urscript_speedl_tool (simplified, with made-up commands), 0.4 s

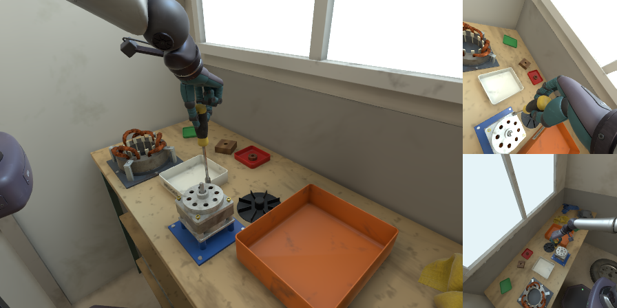R -86 238 565, -1 100 -1, 32 1 95, 23, tips 15 26 124, 24 63 125, 7 65 125, -10 41 57, -22 41 51. Base. Camera 1360, -3 51 86, 100 5 0

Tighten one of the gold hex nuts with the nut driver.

speedl(in_tool([0.002, -0.002, -0.001, -0.02, 0.00, 1.21]), a=5)
rq_move(233)
set_thumb([0.000, 0.000, 0.000])
set_index([0.000, 0.000, 0.000])
set_middle([0.000, 0.000, 0.000])
set_ring([0.000, 0.000, 0.000])
set_little([0.000, 0.000, 0.000])
set_base([0.000, 0.000, 0.000])
